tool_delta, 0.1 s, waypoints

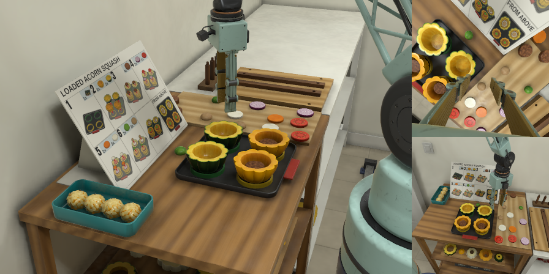R 59 594 1331, 1 100 -1, -27 2 96, 65. Base. Camera 713, 0 48 88, 100 0 0

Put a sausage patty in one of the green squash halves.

R517552499498501486500 B500500500
